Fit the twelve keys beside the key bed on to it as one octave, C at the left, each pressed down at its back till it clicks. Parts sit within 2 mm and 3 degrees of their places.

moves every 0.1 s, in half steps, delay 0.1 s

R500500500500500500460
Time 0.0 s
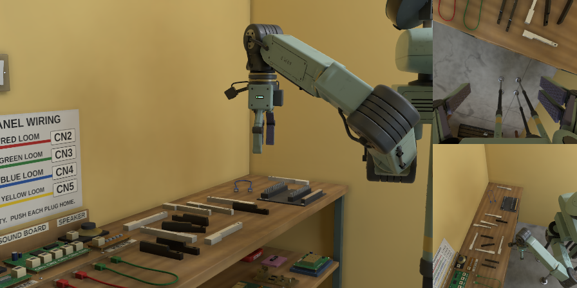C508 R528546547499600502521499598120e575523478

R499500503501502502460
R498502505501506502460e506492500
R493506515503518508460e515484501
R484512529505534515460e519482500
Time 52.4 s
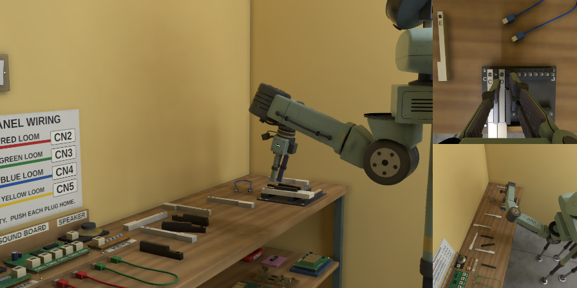C508 R551594704472594517553500585018e539524609

R477504508510500518500e492508494
R491506503505500509500e493514498
R496510501e494516500
R498514501e494516500
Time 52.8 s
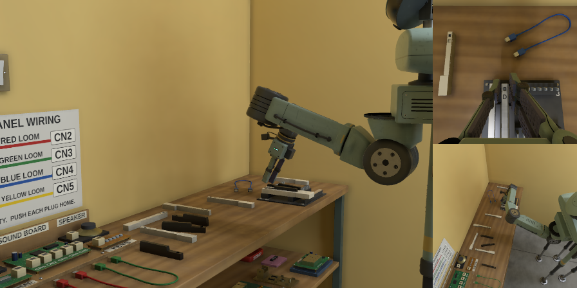C508 R548595705464591522553500585018e537527609

R500514500
R500516500
R500518500
R500520500
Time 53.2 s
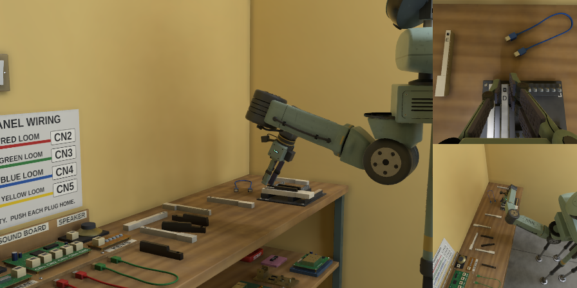C508 R548597705464590522552500585018e537528609

R502518499
hold
hold
R499506498
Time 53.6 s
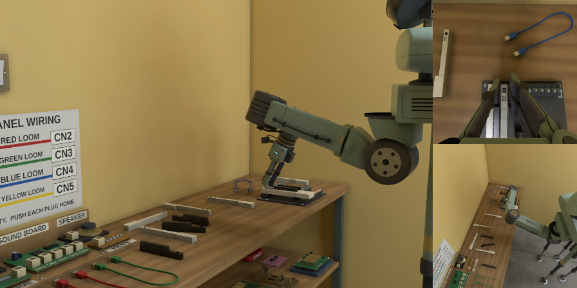C508 R548597706464590523552499585017e537528609

R499494496497500499522
R499470496498500501500
R495448491501500504500
R485454474506500511500e483488468
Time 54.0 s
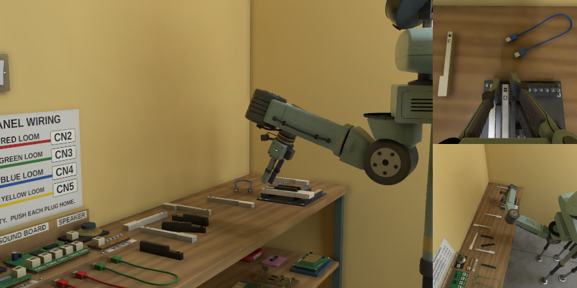C508 R548592705463590523552500585018e537525607

R466476450510500518500e467496446
R446494423516498528500e449508420
R434500406523498536500e448508406
R431510397524498538500e457500400
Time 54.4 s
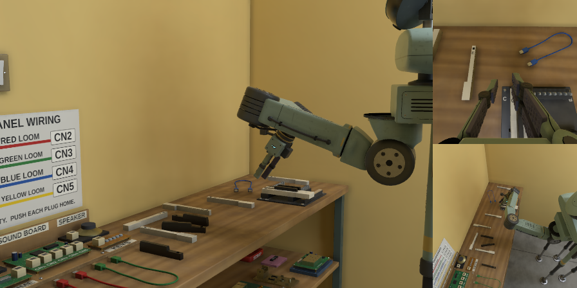C508 R538589690446578532552500586036e527526592

R433520403521498537500e460522408
R449524426516498528500e468536433
R467524454510498518500e486524465
R483516476504498511500
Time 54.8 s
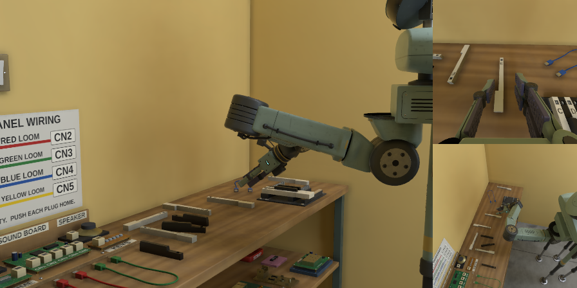C508 R526593674432560541551499586040e521530576

R495510491
R499504498
hold
hold
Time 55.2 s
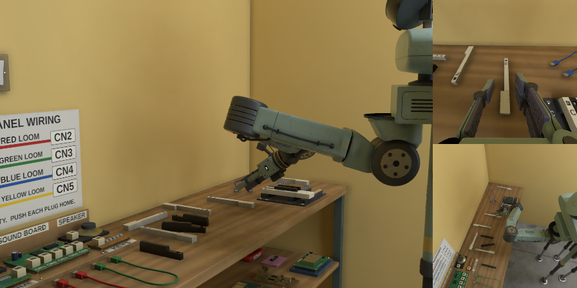C508 R526594672430559541551500586040e521530576

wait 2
R500508500
R500516500502500499492
R500530500
R500540500500498500500
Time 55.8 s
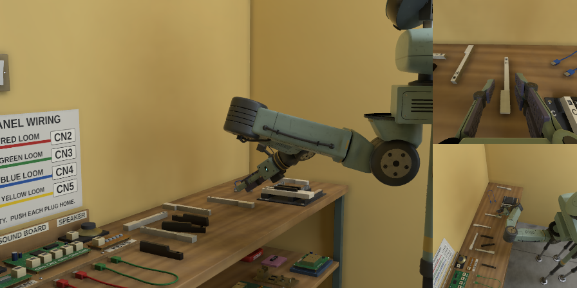C508 R526596672430559541551500586037e520533576

R500542500
R500538500
R500526500
R502514499
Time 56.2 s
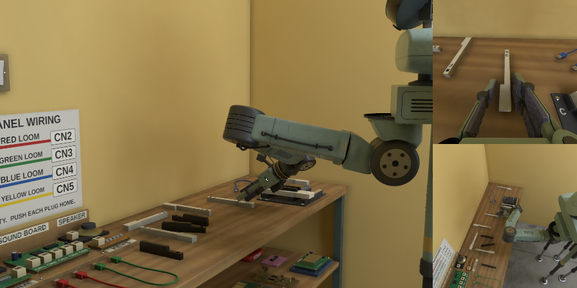C508 R526605672430559540550500587032e520538579

hold
R500502500
R500500500500500500468
hold
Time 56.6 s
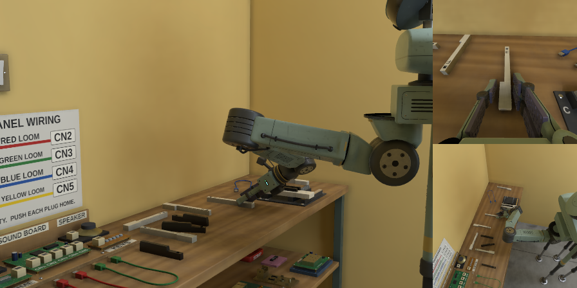C508 R526606672430559540550500587032e520538579

hold
hold
hold
hold
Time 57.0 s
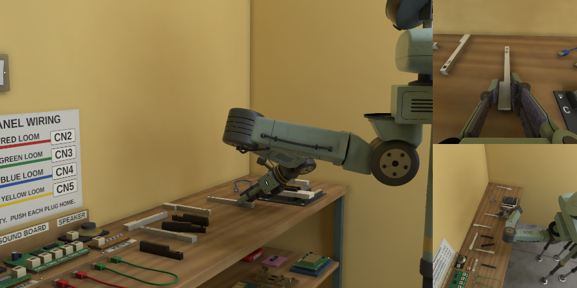C508 R526606672430559540550500587022e520538579

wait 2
R500492500
R500478500
R500452500e502468487
R504430499e505454484
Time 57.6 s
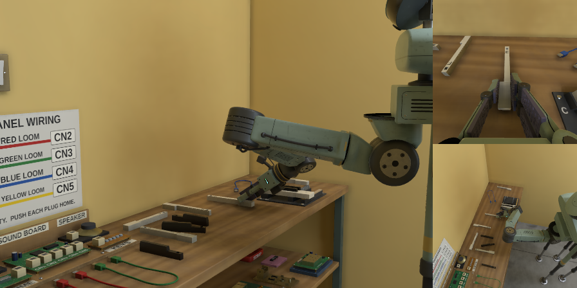C508 R526603672430559540550500587021e520535578

R518424496e509452489
R535436492500500500500e510462499
R561460487e510476516
R587480483500502500500e515486537
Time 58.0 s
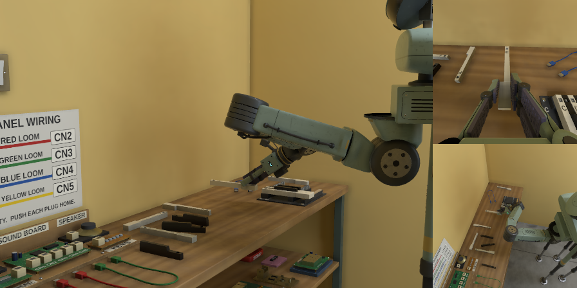C508 R531588671430559541550500587021e522527577

R602496478
R606500476
R608502476500502500500
R608502476
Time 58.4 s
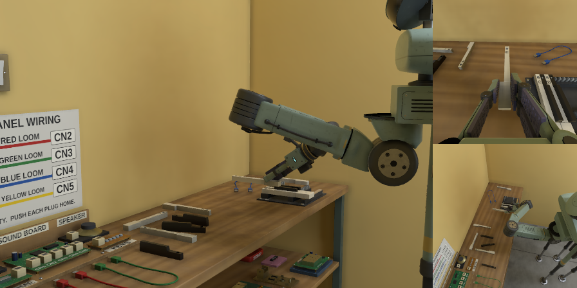C508 R553587666431559542551499586021e527527590

R597502479498502501500e542492579
R579502483e548468566
R547502490e535472541
R525502493
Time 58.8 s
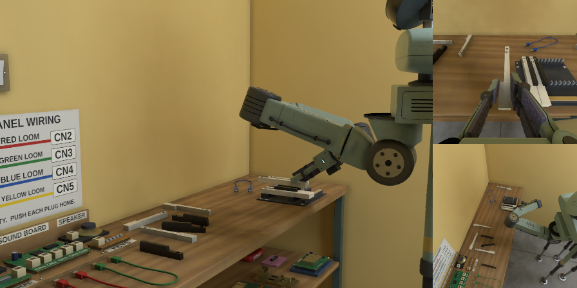C508 R571587662431558543553500585021e535523603

hold
hold
hold
B500498500
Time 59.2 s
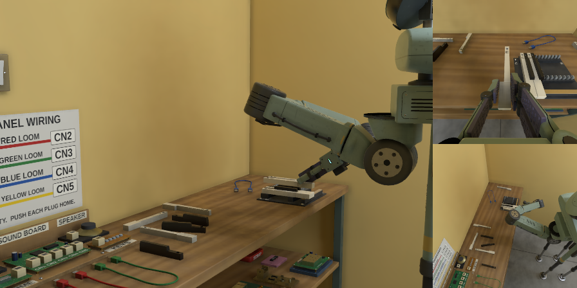C508 R573587662431559542553500585021e535523604

B500492500
R501500502 B500483500
B500475500
B500468500
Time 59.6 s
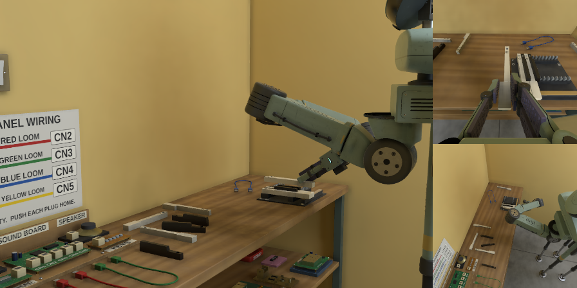C508 R575587668431559543553500585021e537523610

B500464500
B501463500
B501464500
B500467500
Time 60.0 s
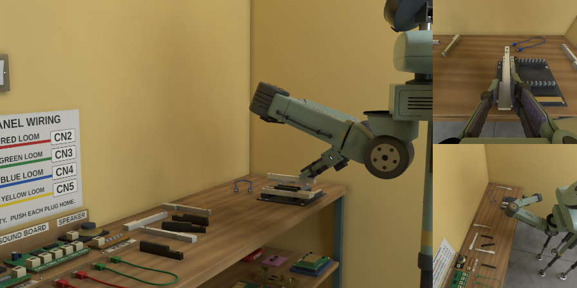C508 R579587683431559542553500585021e541523625

B500473500
B500480500
B500488500
hold
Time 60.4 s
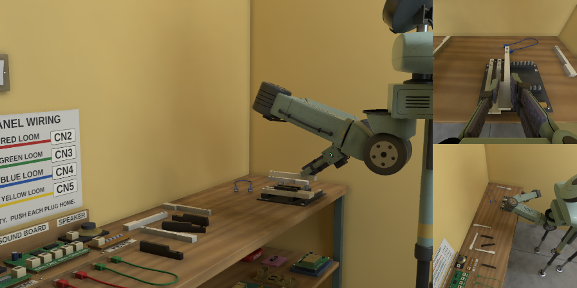C508 R581587692431559542552500585021e543523634

hold
hold
hold
hold
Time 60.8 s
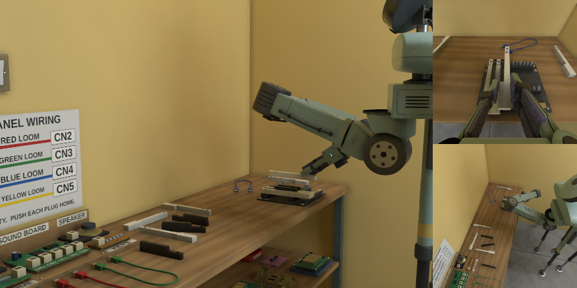C508 R581587692431559542553500585021e543523634

hold
R500502500
R500504500
R500512500
R501520502
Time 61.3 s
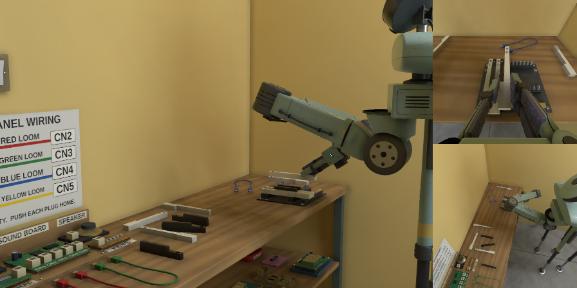C508 R581588692431559542553500585021e543523635

R501524502
R501522502
R500516500
R500508500
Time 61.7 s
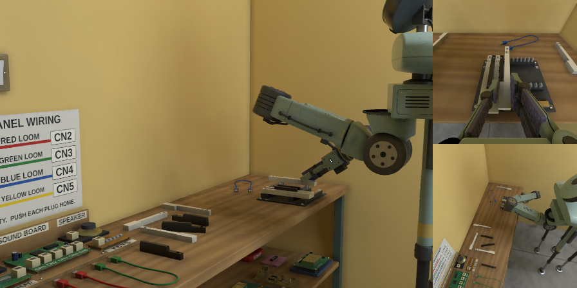C508 R581592692431559542553500585021e544526636

R500504500
hold
hold
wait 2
R499504498
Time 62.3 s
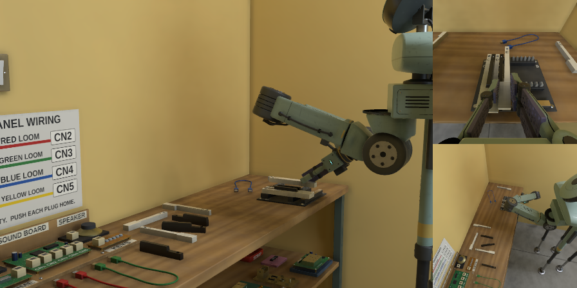C508 R581593692431559542553500585021e544526637

R501508497500498500500
R501512497
R500514500500498500500
R500516500
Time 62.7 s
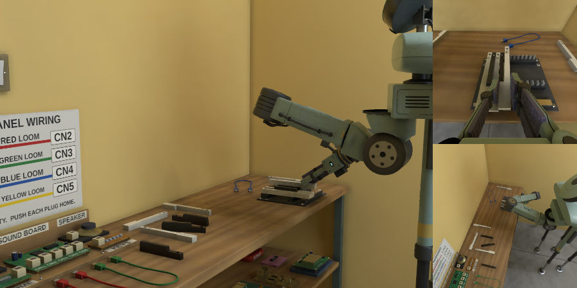C508 R581595692431559542552500586021e544527638

R500516500
R500514500
R500510500
R500508500
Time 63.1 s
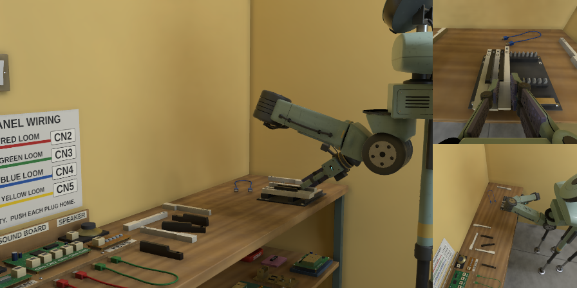C508 R581598692430558542551500586021e544529639

R500506500
R500504500
hold
hold
R500500500500500500515
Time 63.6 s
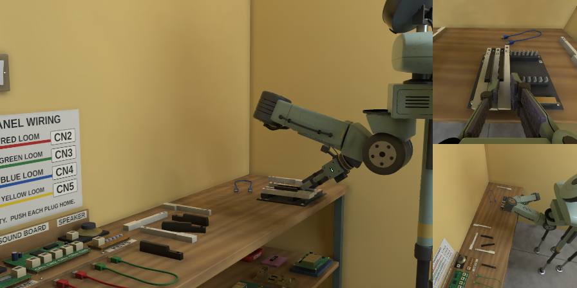C508 R581599692430558542551500586021e544530639

R500500500500500500509
hold
hold
hold
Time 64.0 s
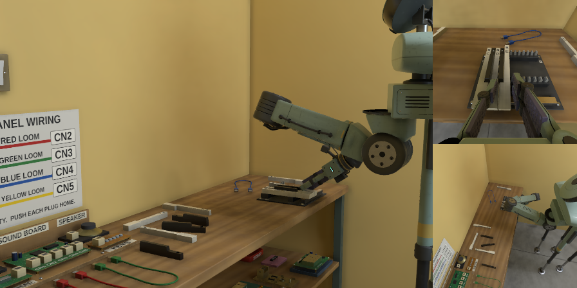C508 R581599692430558542551500586031e544530639

R500492500
R498480501
R496464501
R489458504
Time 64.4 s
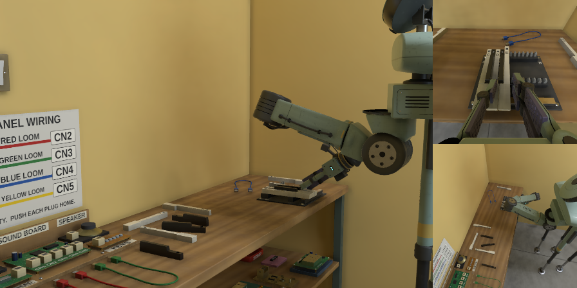C508 R581596692430558542551500586031e544527638

R469468515
R443486526
R421500536500502500500
R410508539
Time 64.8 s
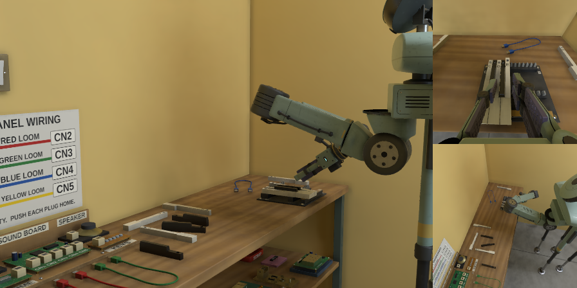C508 R572591696430559541551500586031e539524628

R410514539e474498450
R417516537e480500460
R445510525500502500500
R471506514
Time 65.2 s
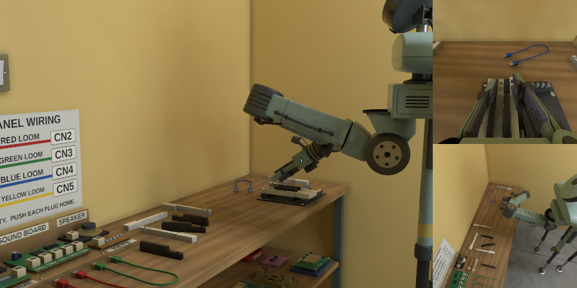C508 R554593704431559542552501586031e535524620

R489508506
R496512501
R500514500
R500516500
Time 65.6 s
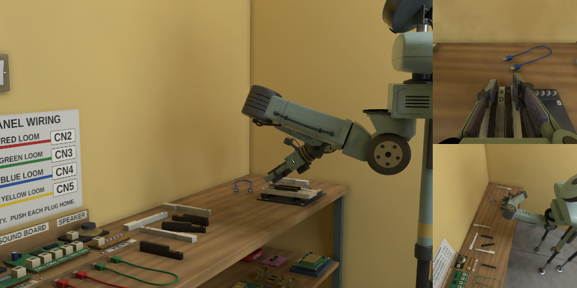C508 R552595705431559542552500585031e535526620

R500516500
R500518500
R500518500
R501518497
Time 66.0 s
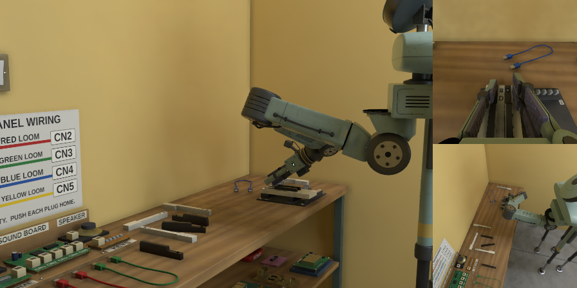C508 R552597705431558543552500585030e534527621

hold
hold
R499508498
R499496498495500498509
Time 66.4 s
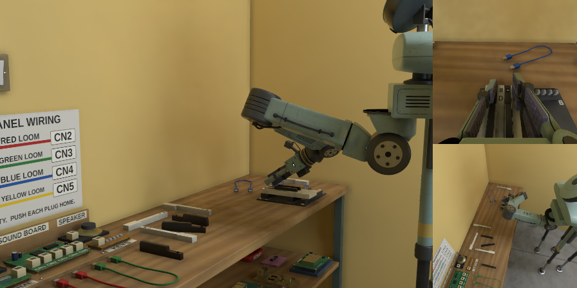C508 R552597705430557543552499585030e534527621

R499472498497502497500
R497450497497506499500e493484468
R489456491496516495500e479500438
R476478485493530492500e472506406
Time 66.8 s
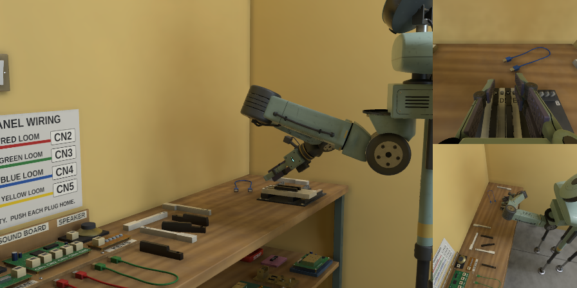C508 R552590704433559545555500583040e532525613

R462492475490546489500
R454498469487560487500
R450500466485564488500
R450500466484566491500
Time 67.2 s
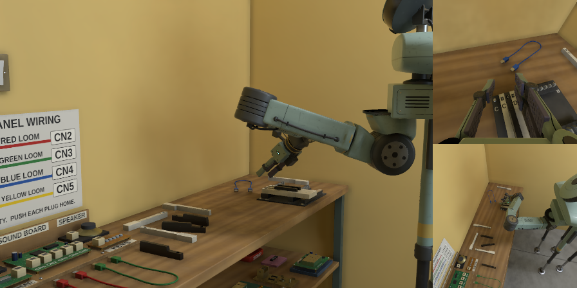C508 R543588699457569558581501559040e528525582

R454500471485562493500
R456498477487556494500
R457498479487552494500e503518454
R456500477484552497500e490550476
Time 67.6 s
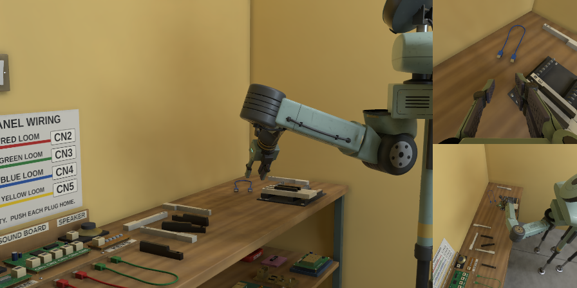C508 R534588693487577562598501519040e531524566

R454502476483558500500
R451502475482564502500
R449504473480570505500
R441504470477576508500
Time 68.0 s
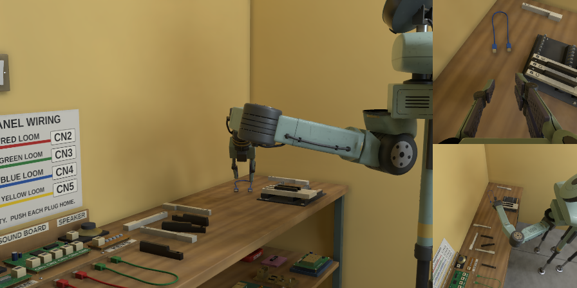C508 R523588688512584552597500476040e527537567

R434504468479582512500
R429504467480582515500
R425506467481582519500
R423504465483582523500
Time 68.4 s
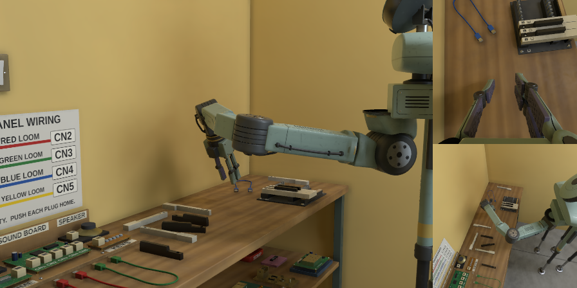C508 R509589681529592527567501426040e525540582

R420504464485582524500
R416504465488582525500
R412506465493582528500
R409506464497580528500
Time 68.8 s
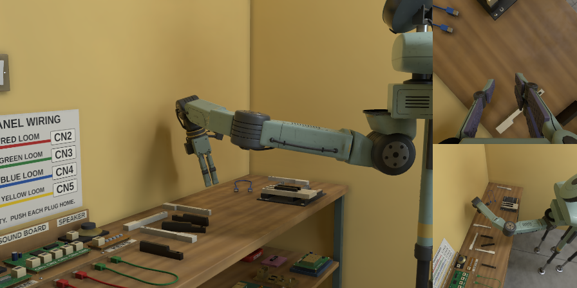C508 R492590673522597504513501401040e525539595

R407508462501578527500
R408512466505574526500
R423516474505560520500
R447518482503540514500
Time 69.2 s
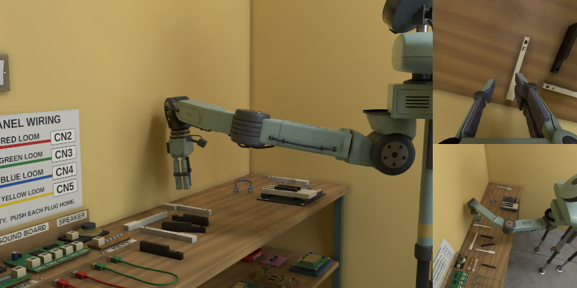C508 R473592666506600499460502409040e525539595

R470514491501522510500
R488508496500508506500
R497502499
hold
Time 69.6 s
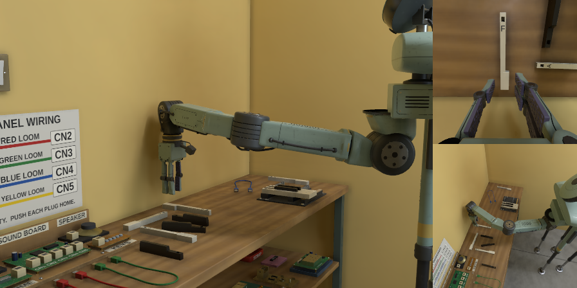C508 R468594664501600500447500415040e525540595

hold
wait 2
R500506500
R500516500500502500492
R499530503
